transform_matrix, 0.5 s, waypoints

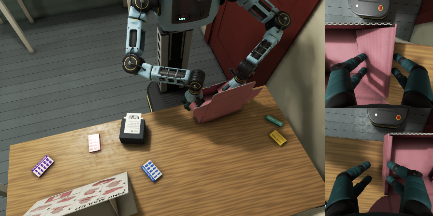R 451 -73 92, 0 2 -100, -11 99 2, 35, tips 19 -25 131, 19 26 131, -19 26 131, -19 -25 131. L 428 169 61, 1 -6 -100, -9 99 -6, 56, tips 19 38 131, 19 -34 131, -19 -36 131, -19 38 131. Base. Camera 1014 -391 1140, -48 13 -87, 26 97 0
right matrix: -0.994 -0.106 -0.003 0.451 -0.106 0.994 0.018 -0.073 0.001 0.018 -1.000 0.092; gripper: 0.035; thumb: 0.019 -0.025 0.131; index: 0.019 0.026 0.131; middle: -0.019 0.026 0.131; ring: -0.019 -0.025 0.131
left matrix: -0.996 -0.090 0.006 0.428 -0.090 0.994 -0.061 0.169 0.000 -0.061 -0.998 0.061; gripper: 0.056; thumb: 0.019 0.038 0.131; index: 0.019 -0.034 0.131; middle: -0.019 -0.036 0.131; ring: -0.019 0.038 0.131
base: 0.000 0.000 0.000

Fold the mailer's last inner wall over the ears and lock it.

right matrix: -0.995 -0.103 -0.001 0.451 -0.103 0.995 0.002 -0.074 0.001 0.002 -1.000 0.085; gripper: 0.042; index: 0.019 0.033 0.134; middle: -0.019 0.024 0.131
left matrix: -0.996 -0.091 -0.001 0.427 -0.091 0.996 -0.011 0.179 0.002 -0.010 -1.000 0.026; gripper: 0.035; thumb: 0.019 0.028 0.130; index: 0.019 -0.022 0.130; middle: -0.019 -0.023 0.130; ring: -0.019 0.024 0.130
